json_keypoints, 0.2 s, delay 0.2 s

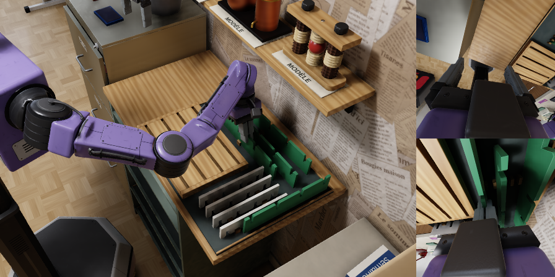R 564 -434 62, -6 -25 -97, 97 -23 0, 8. L 537 40 284, 0 0 -100, 0 -100 0, 94. Base. Camera -134 -987 1019, 47 49 -74, 72 -69 0
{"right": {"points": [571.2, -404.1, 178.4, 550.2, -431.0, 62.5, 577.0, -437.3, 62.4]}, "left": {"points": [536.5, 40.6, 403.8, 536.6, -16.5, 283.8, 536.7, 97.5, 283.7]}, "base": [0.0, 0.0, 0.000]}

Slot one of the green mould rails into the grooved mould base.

{"right": {"points": [554.8, -393.7, 220.2, 547.7, -424.1, 103.9, 567.1, -428.7, 105.6]}, "left": {"points": [536.7, 40.4, 403.8, 536.7, -16.8, 283.9, 536.7, 97.2, 283.7]}, "base": [-0.2, 0.0, 0.000]}
